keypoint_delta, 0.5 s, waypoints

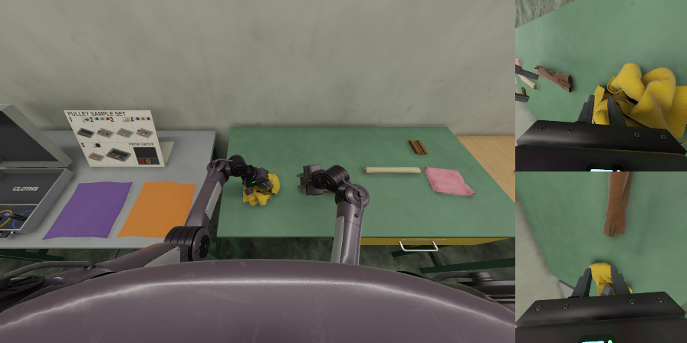R 182 632 373, -26 85 46, 10 50 -86, 35. L 48 701 383, 61 79 0, -79 61 0, 24. Base. Head 0 56. Camera 1642, 0 83 56, 100 0 0

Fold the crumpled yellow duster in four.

R500500500 L513533498510495501508491501 B500500500
